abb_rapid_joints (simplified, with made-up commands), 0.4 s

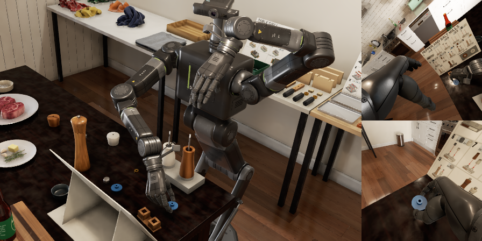R joints 71 -1 -91 69 67 -37 52, 466 230 51, -27 42 -87, 84 54 0, 24, tips 15 19 124, 16 72 125, 7 43 66, -10 41 59, -21 40 53. L joints -4 136 37 100 121 -72 35, 399 279 490, 0 0 -100, -100 0 0, 96, tips 15 12 123, 21 -106 124, 4 -106 125, -13 -107 122, -28 -104 102. Torso joints 381. Base. Camera 1269 932 1056, -65 -56 -52, -68 73 7
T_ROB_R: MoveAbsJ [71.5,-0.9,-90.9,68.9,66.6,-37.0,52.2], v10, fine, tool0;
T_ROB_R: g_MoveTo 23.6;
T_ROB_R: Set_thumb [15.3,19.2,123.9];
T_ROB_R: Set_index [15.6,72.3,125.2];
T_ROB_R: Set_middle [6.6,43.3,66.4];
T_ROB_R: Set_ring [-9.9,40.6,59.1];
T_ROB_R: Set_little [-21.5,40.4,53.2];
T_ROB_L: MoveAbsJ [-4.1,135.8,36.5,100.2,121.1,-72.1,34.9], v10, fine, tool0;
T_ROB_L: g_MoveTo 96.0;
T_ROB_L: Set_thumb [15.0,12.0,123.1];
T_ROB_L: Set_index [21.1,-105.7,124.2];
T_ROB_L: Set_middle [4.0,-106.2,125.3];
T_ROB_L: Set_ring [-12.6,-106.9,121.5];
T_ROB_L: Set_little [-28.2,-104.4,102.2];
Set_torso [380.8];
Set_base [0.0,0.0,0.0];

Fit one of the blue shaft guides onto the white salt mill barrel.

T_ROB_R: MoveAbsJ [77.7,10.7,-87.8,88.8,69.5,-43.9,55.2], v300, fine, tool0;
T_ROB_R: g_MoveTo 8.1;
T_ROB_R: Set_thumb [16.3,32.9,122.0];
T_ROB_R: Set_index [16.2,59.6,122.3];
T_ROB_R: Set_middle [6.6,44.3,63.5];
T_ROB_R: Set_ring [-9.9,42.1,56.2];
T_ROB_R: Set_little [-21.7,42.1,51.1];
T_ROB_L: MoveAbsJ [-4.0,135.7,36.4,100.3,121.0,-72.0,34.9], v10, fine, tool0;
Set_base [0.0,0.1,0.0];
